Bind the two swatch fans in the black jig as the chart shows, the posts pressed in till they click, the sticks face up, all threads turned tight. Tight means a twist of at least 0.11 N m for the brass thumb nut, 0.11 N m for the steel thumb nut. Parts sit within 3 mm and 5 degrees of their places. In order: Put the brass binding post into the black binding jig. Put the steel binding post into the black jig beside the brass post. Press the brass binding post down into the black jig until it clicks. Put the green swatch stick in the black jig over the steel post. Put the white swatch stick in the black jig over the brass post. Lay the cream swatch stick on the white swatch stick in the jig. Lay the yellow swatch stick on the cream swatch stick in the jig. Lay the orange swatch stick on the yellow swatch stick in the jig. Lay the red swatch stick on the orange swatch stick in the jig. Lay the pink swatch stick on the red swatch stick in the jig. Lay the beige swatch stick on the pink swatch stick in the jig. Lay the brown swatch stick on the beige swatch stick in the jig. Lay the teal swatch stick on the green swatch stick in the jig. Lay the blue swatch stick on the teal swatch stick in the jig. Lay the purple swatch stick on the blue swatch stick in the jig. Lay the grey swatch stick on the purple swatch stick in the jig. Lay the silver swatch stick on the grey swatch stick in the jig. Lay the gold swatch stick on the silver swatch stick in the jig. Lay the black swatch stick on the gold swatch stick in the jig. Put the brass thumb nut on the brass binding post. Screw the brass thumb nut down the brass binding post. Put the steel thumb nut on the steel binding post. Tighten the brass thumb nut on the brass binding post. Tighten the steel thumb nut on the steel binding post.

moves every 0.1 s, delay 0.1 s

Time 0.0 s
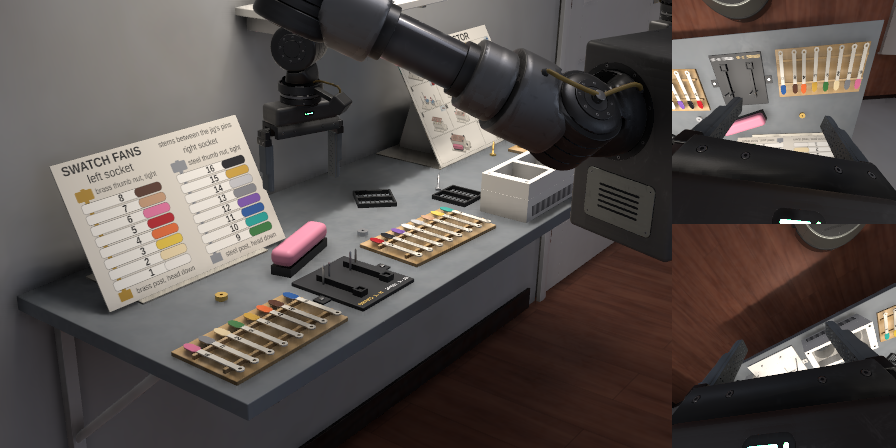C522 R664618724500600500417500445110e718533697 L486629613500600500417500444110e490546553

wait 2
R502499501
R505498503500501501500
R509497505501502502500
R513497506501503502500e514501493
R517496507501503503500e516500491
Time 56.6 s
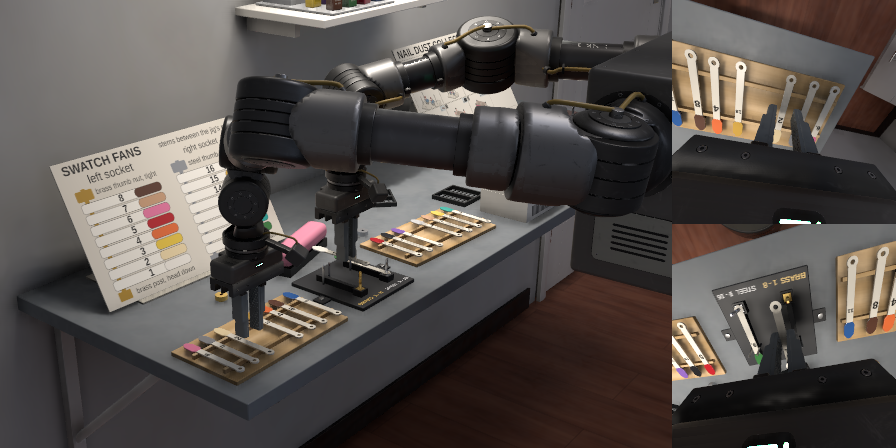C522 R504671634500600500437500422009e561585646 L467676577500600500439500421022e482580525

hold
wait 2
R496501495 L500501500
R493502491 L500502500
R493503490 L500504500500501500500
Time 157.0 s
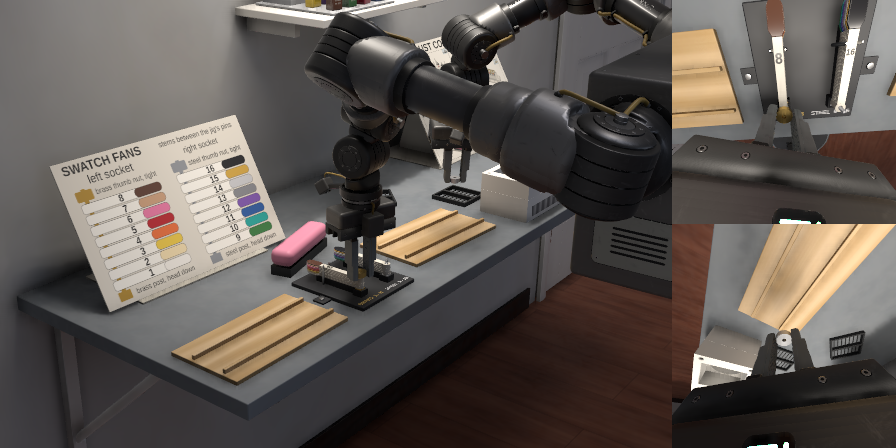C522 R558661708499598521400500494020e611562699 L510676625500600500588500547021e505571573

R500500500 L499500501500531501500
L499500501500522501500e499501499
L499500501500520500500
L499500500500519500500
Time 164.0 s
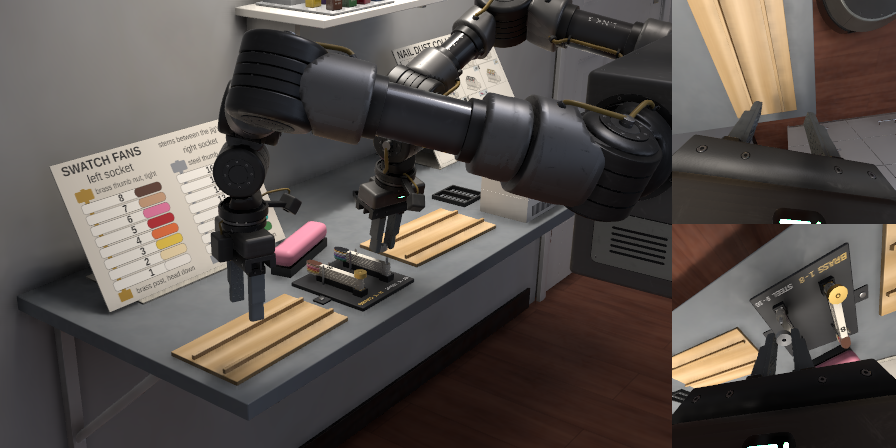C522 R519670643487598517419500441020e570569661 L467661566499600500548500412060e484565513

hold
hold
hold
R503500496
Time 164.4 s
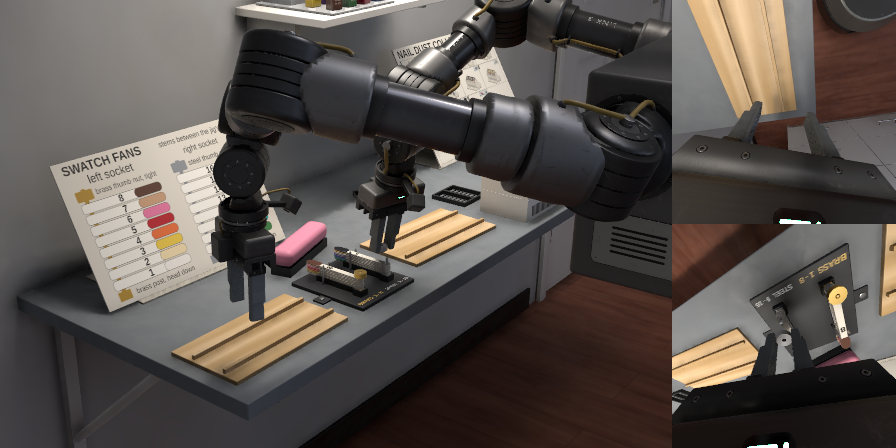C522 R519670642487598517419500441020e570569661 L467661566499600500548500412060e484565513

R506501493
R507502492
R505503494
R503503496
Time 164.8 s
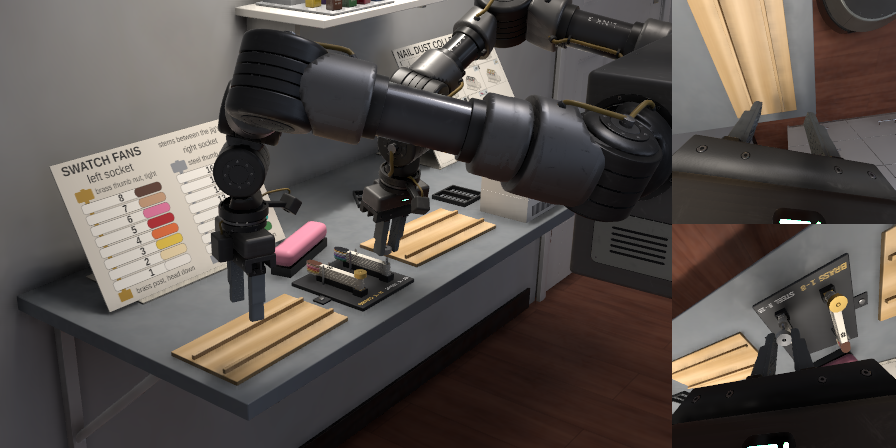C522 R521671640487598517419500441020e570569661 L467661566499600500548500412060e484565513

R501503499
R500503500
R500503501
R500503500
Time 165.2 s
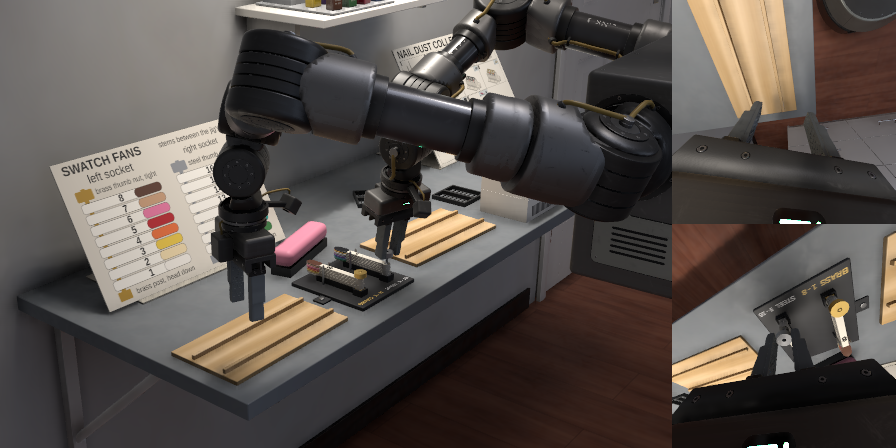C522 R522672640487598517419500441020e569570661 L467661566499600500548500412060e484565513

R500503500
R500503500
hold
hold
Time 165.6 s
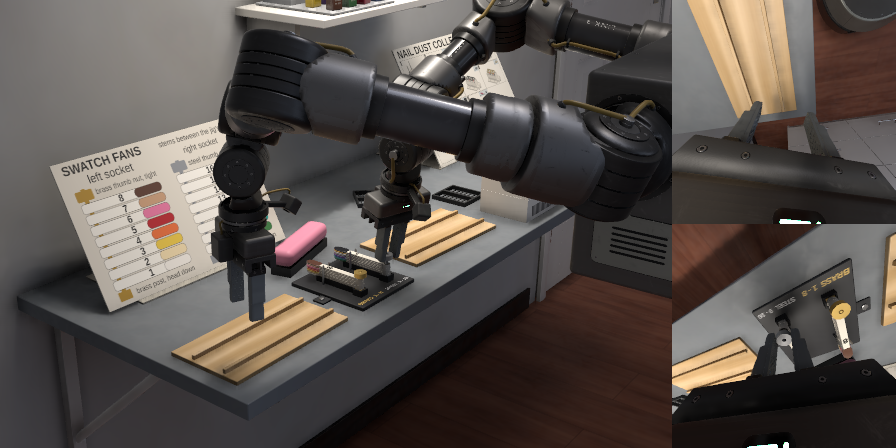C522 R521673640487598517419500441020e569571661 L467661566499600500548500412060e484565513

hold
R501500500500499500510
R500500500500499499509
hold
R500500500
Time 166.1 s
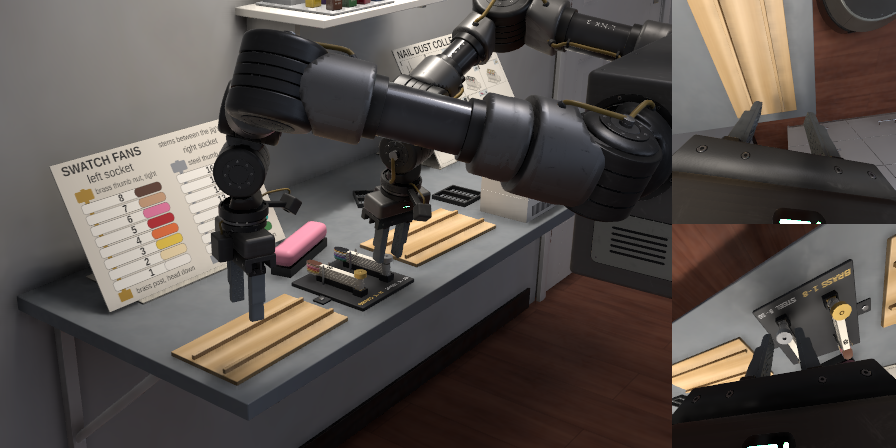C522 R521674640488598517420500440029e569571661 L467661566499600500548500412060e484565513

R501500500499501500500
R501501500497501498500
R500501500493500496500
R500502500489500492500
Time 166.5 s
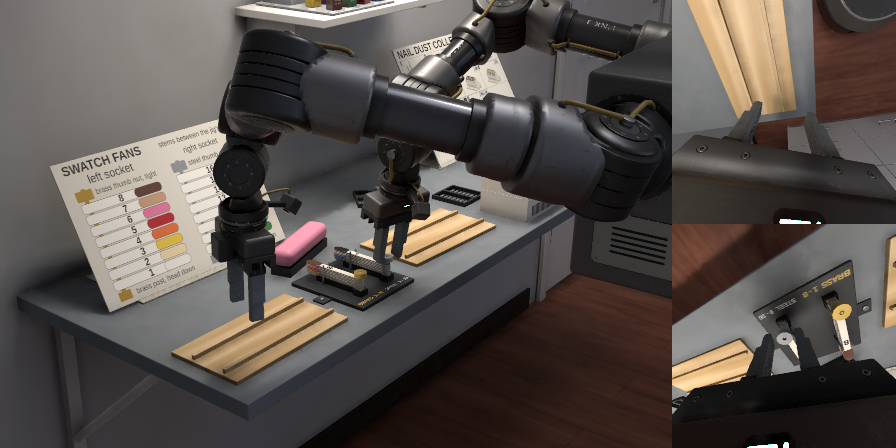C522 R522674640491599513419500441029e569572662 L467661566499600500548500412060e484565513

R500502501489500492500
R500502500491500493500
R500501500494500496500
hold
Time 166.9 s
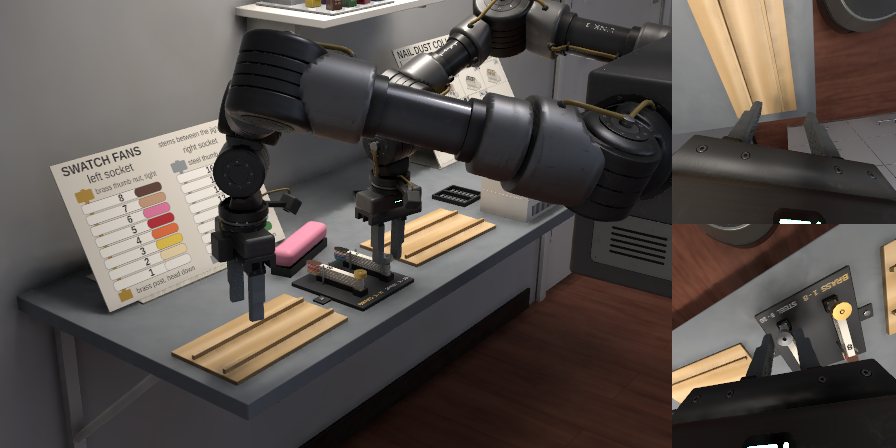C522 R521675640500600501419500441029e570574664 L467661566499600500548500412060e484565513

hold
hold
R500500500500511500488
R500500500500525500500
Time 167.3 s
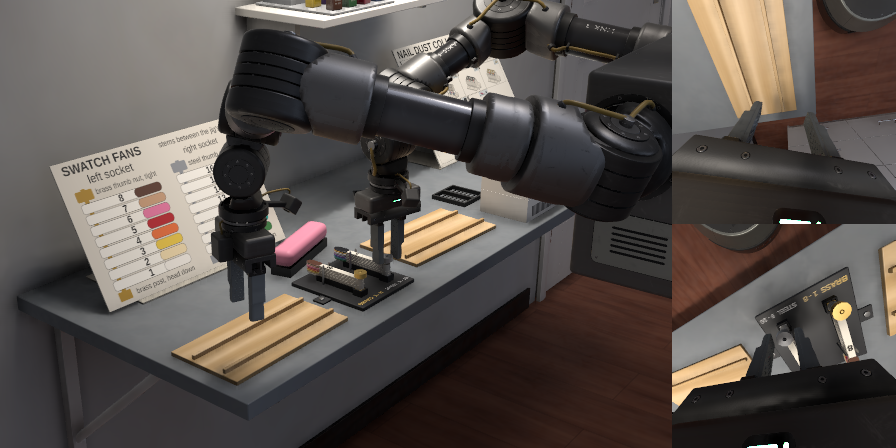C522 R522675640500600500419500441029e570574664 L467661566499600500548500412060e484565513

R500500500500542500500
R500500500501554500500
R500500500501560500500
R500500500500562500500
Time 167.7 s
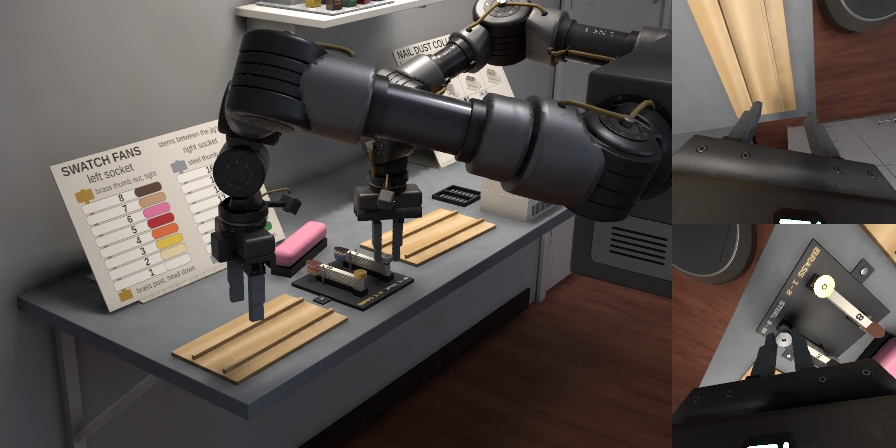C522 R522675640501600500400501496021e570578665 L467661566499600500548500412060e484565513

R500500500500562500500e501508503
R500500500500562500500e500504500
R500501500501561500500e500498500
R500501500501562500500e500500500
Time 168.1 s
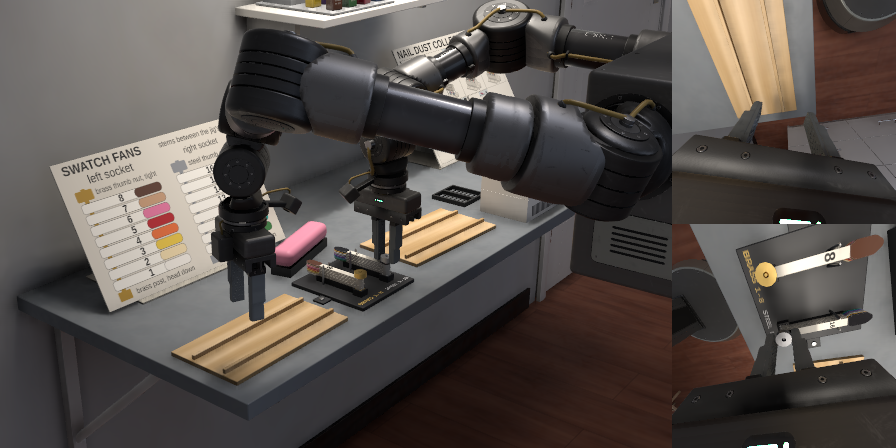C522 R522675640501600500430501571021e571582667 L467661566499600500548500412060e484564513

R500500500501562500500e500499500
R500500500500562500500e500500500
R500501501501562500500e500502501
R500501501501562500500e500502501
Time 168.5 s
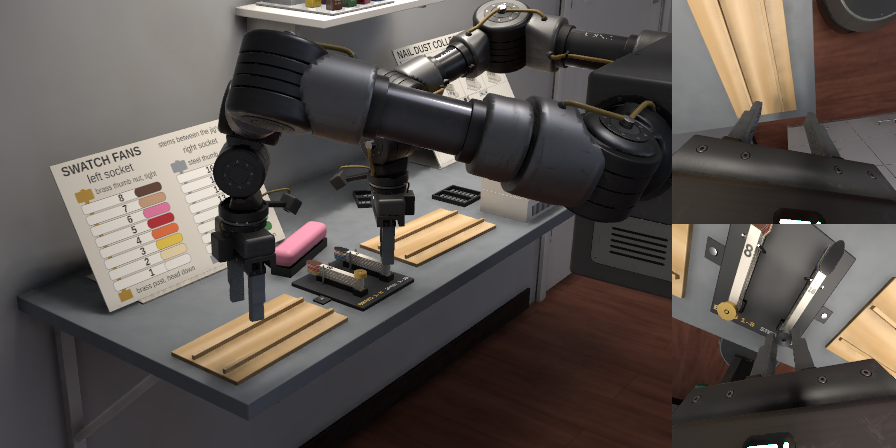C522 R522675640501600500505500600021e571581667 L467661566499600500548500412060e484565513

R500501501501562500500e500502500
R500501500501562500500e500499500
R500501500501562500500e500501501
R500501500500562500500e500500500
